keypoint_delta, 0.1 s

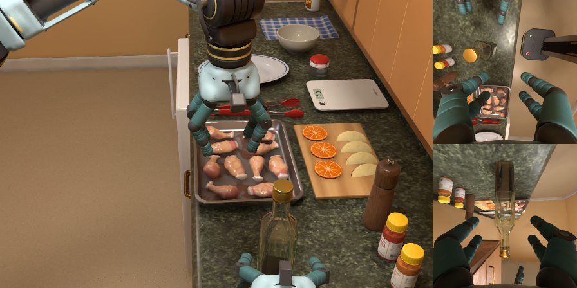R 89 582 469, 8 50 86, -100 0 9, 82, tips 18 -49 131, 19 49 131, -19 49 131, -19 -49 131. L 16 439 608, 0 100 0, -99 0 -11, 50, tips 19 33 131, 19 -33 131, -19 -34 131, -19 33 131. Camera 797, 0 59 80, 100 1 0

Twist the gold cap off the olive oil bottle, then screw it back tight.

done
